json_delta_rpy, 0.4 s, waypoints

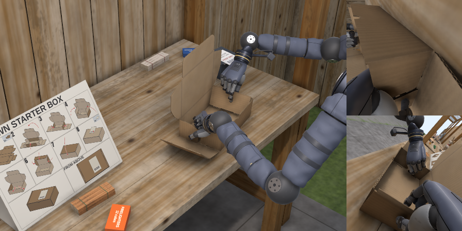R 572 -17 59, -1 17 -99, -7 98 17, 3, tips 15 35 123, 15 62 124, 7 45 63, -10 43 56, -22 42 51. L 588 231 24, 73 23 -64, -15 97 18, 0, tips 18 -36 107, 20 -50 107, 6 -46 63, -10 -43 56, -22 -42 51. Base. Camera -267 1485 1180, 49 -65 -58, -80 -60 1

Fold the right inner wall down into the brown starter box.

{"right": {"position": {"x": 1.5, "y": -0.7, "z": -11.5}, "rotation": {"roll": 0.0, "pitch": 0.1, "yaw": -0.2}, "grip": 0.00, "thumb": {"thumb_x": 3.9, "thumb_y": 27.3, "thumb_z": -13.3}, "index": {"index_x": 5.5, "index_y": -28.9, "index_z": -14.0}, "middle": {"middle_x": -0.1, "middle_y": 0.0, "middle_z": 0.2}, "ring": {"ring_x": -0.1, "ring_y": 0.4, "ring_z": -0.7}, "little": {"little_x": 0.2, "little_y": -0.1, "little_z": -0.7}}, "left": {"position": {"x": 0.3, "y": 0.9, "z": -7.8}, "rotation": {"roll": 0.0, "pitch": 0.1, "yaw": 0.0}, "thumb": {"thumb_x": 4.9, "thumb_y": -21.6, "thumb_z": -16.8}, "index": {"index_x": 3.1, "index_y": 13.1, "index_z": -7.4}, "middle": {"middle_x": 0.0, "middle_y": 0.8, "middle_z": -0.3}, "ring": {"ring_x": -0.1, "ring_y": 0.4, "ring_z": -0.2}, "little": {"little_x": 0.4, "little_y": 0.0, "little_z": -0.1}}}
